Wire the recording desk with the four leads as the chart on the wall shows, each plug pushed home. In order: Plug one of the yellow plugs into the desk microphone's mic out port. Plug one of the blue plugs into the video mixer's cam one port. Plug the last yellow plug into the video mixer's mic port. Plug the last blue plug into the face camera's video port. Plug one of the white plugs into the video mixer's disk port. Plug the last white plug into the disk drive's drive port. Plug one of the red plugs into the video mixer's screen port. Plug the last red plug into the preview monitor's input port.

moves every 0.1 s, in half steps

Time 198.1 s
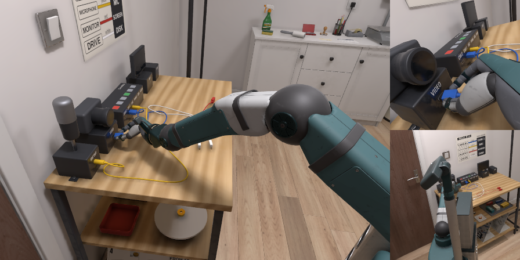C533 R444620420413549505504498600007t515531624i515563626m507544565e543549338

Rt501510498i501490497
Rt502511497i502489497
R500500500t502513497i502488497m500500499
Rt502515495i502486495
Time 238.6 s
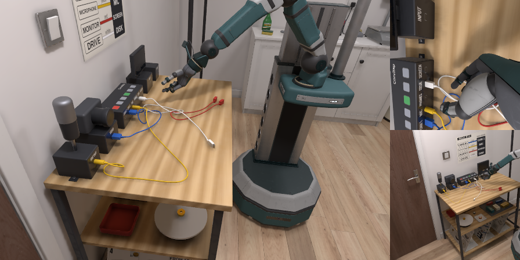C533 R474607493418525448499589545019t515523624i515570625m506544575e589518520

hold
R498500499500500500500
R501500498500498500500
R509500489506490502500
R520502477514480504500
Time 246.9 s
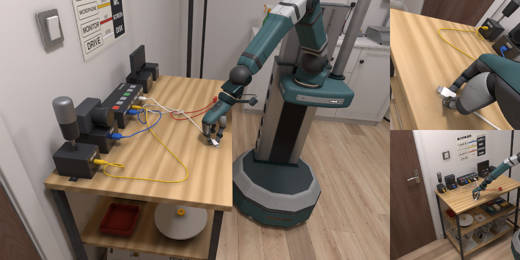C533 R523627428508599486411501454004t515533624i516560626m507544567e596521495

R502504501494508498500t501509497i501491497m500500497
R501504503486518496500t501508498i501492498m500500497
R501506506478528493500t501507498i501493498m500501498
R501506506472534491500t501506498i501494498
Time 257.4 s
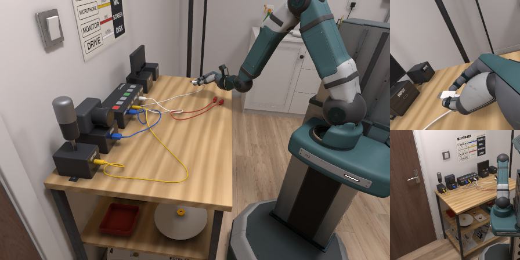C533 R506612520408538513514500599005t515532625i516560626m506544565e581518454

R443508585498502492500t500509497i501491497
R439510591498502492500t501511497i502490497m500501499
R439508594500502493500t501512496i502488496
R441510595501502491500t501513496i502487496m500501498
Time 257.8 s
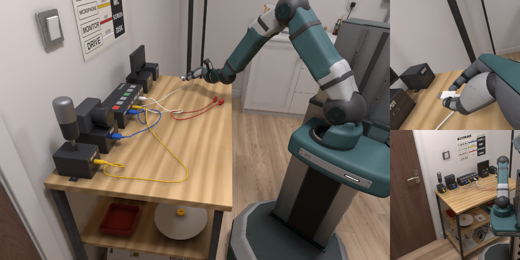C533 R493614539411543513514500599005t514532624i516559626m506545564e575527462

R441510595499500490500t502514495i502486495
R439508594498500492500t502514496
R441508593500500493500
R443510589500500493500
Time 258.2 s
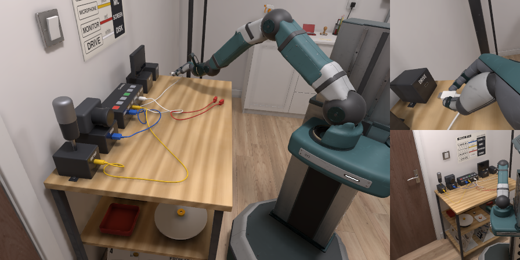C533 R479616558413549512514499599005t515533624i516559626m506545563e568540470

R445510571499500494500
R449510548499498497500
R458510527
R467510514502498501500
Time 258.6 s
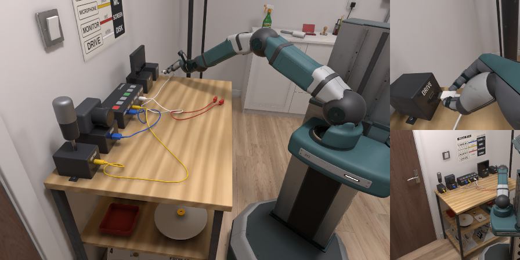C533 R468619569415551511513500599005t515533624i516559626m506545563e563555475

R482506505t502512496i502488496
R494500501t501508498i501492498
R502496501500500500500t501506498i501494498m500500501
hold
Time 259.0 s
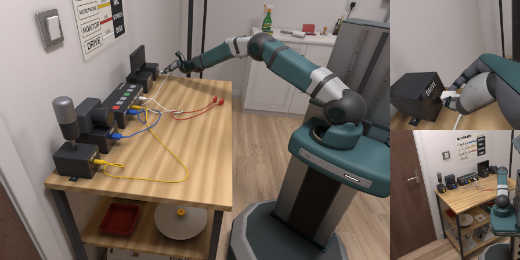C533 R466619569415551510512500599005t515532624i516560626m506545563e562558476

R500500500i501493498m500499502
R503500499
R514500493
R532500485503500499500
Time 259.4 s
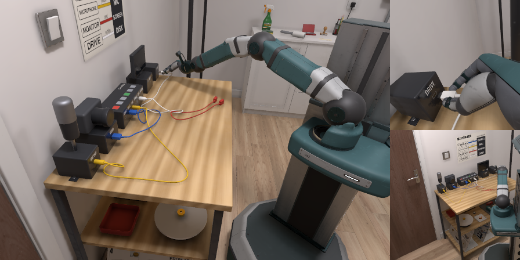C533 R467620569415551511512500599005t515532624i516560626m506544565e563556475

R551502474504502498500
R567502465504502498500
R577502460504502498500t501508498i501492497
R583502459505502496500t501510498i501490497m500501499
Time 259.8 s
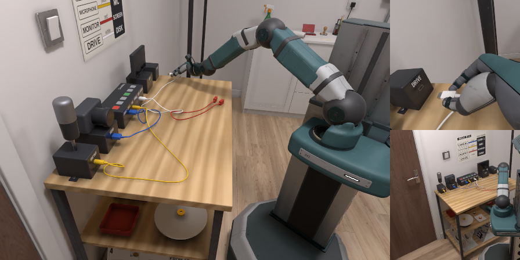C533 R480620562415552514514496599005t515532624i516560626m506544565e568544473

R579506461505502496500t501511497i501489496
R569510462504502498500t502512496i502488496
R546520475501502498500t502513496i502487496m500500499
R522532488t502514496i503486496
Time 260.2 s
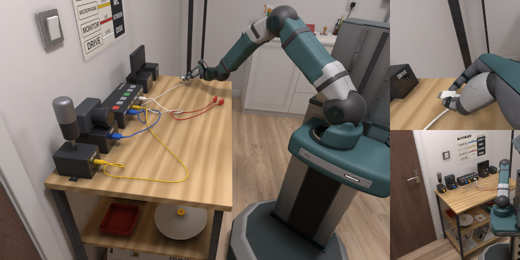C533 R495622555417553517516493599005t515533624i516559626m506545564e573536470

R508536496t501512497i502488496
R501528498t501507498i501493498
R500516500t500502499i499498499
Rt500499500i499501500
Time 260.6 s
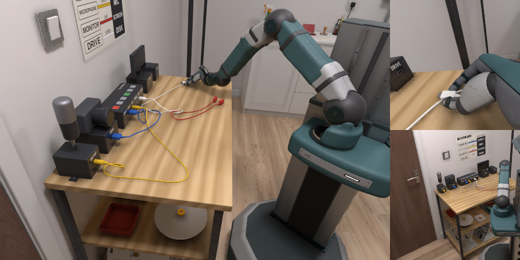C533 R496628555417553517516493598005t516532624i516560626m506545563e572538472

Rt499497500i499503500
Rt499495500i499505500
Rt499489500i500511499m500499505
Rt499488500i500512499m500499504
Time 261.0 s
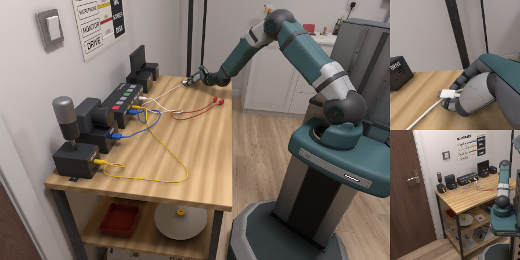C533 R496628555417553517516493599011t516529624i515565626m506545564e572539472

Rt498488500m500499508
Rt498491500i500502500m500500506
Rt497494500i500498500m500500506
hold
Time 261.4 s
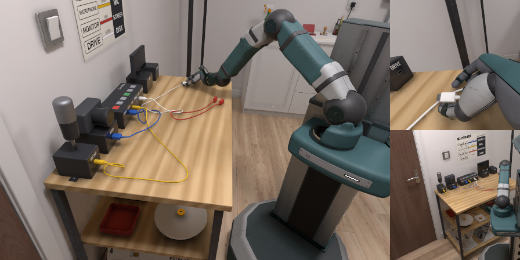C533 R496628555417553517516493599024t517519624i515572625m506544572e572539472

Rt496497500m500500502
hold
Rt496498501
Rt496499501
Rt495500501
hold
R500504500501500498500t495500500
R500504500t495500500
Rt495500500
hold
Rt495500499
R502502501t495500499
